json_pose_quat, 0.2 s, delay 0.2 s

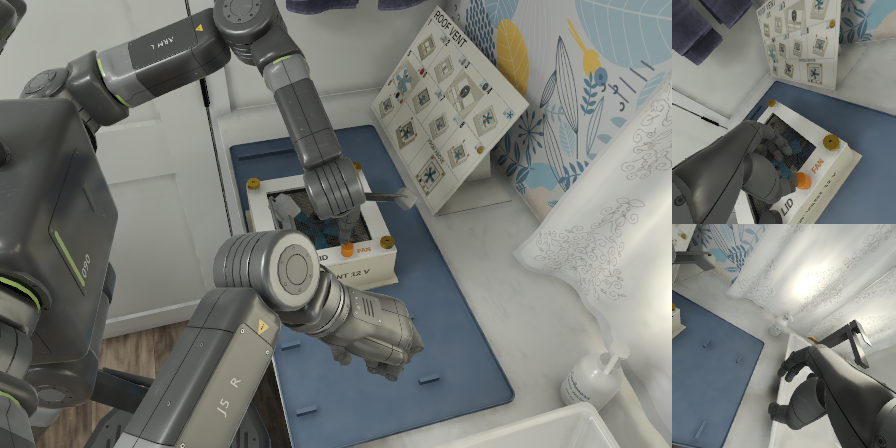R 437 -228 266, 0 0 -100, 100 0 0, 38, tips 16 20 125, 24 74 125, 6 73 125, -10 40 66, -21 40 59. L 456 89 135, -1 0 -100, -21 -98 0, 29, tips 15 -25 124, 24 -69 125, 6 -68 126, -10 -40 66, -22 -39 60. Base. Camera 354 -525 822, 9 67 -74, 99 -12 2
{"right": {"position": [0.437, -0.228, 0.266], "rotation": [0.000, 0.706, 0.708, -0.002], "gripper": 0.038, "thumb": [0.016, 0.020, 0.125], "index": [0.024, 0.074, 0.125], "middle": [0.006, 0.073, 0.125], "ring": [-0.010, 0.040, 0.066], "little": [-0.021, 0.040, 0.059]}, "left": {"position": [0.456, 0.089, 0.135], "rotation": [0.002, 0.995, -0.104, -0.003], "gripper": 0.029, "thumb": [0.015, -0.025, 0.124], "index": [0.024, -0.069, 0.125], "middle": [0.006, -0.068, 0.126], "ring": [-0.010, -0.040, 0.066], "little": [-0.022, -0.039, 0.060]}, "base": [0.000, 0.000, 0.000]}

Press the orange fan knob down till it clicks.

{"right": {"rotation": [0.001, 0.706, 0.708, -0.002], "gripper": 0.039, "thumb": [0.016, 0.019, 0.125], "index": [0.024, 0.074, 0.126], "little": [-0.022, 0.040, 0.058]}, "left": {"position": [0.456, 0.090, 0.122], "rotation": [-0.003, 0.995, -0.104, 0.001], "little": [-0.021, -0.039, 0.059]}}
